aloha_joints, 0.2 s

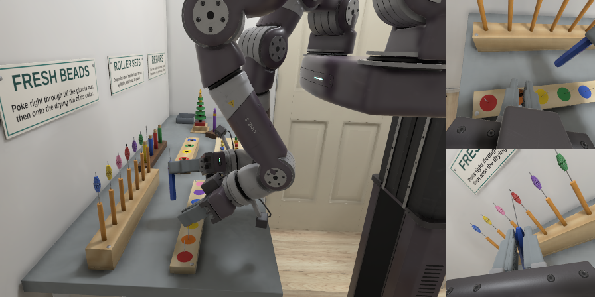R joints -40 77 54 62 26 -98 -147, 456 15 138, 97 25 -4, 20 -86 -47, 14. L joints -5 76 34 103 -8 -84 -5, 404 130 77, 76 -20 -62, -26 -97 0, 11. Torso joints 909. Base. Camera 323 651 421, 2 -94 -34, -100 -3 3
[-0.087, 1.330, 0.590, 1.794, -0.134, -1.469, -0.094, 0.12, -0.695, 1.337, 0.934, 1.077, 0.449, -1.718, -2.559, 0.15, 0.909, 0.000, 0.000, 0.000]

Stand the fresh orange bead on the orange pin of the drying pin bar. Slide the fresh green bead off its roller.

[-0.083, 1.371, 0.586, 1.752, -0.137, -1.462, -0.095, 0.00, -0.694, 1.337, 0.934, 1.077, 0.448, -1.717, -2.559, 0.00, 0.909, 0.000, 0.000, 0.000]
